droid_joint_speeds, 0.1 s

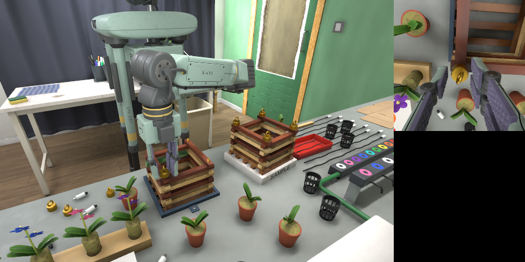R joints -33 105 75 102 71 101 104, 668 -167 138, -1 0 -100, -6 100 0, 32. Torso joints 581. Base. Camera 1097 -297 471, -79 41 -46, 47 88 -1

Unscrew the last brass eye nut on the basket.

[0.07, -0.20, -0.14, -0.02, 0.12, 0.19, 2.11, 0.73, 0.000, 0.000, 0.000, 0.00]
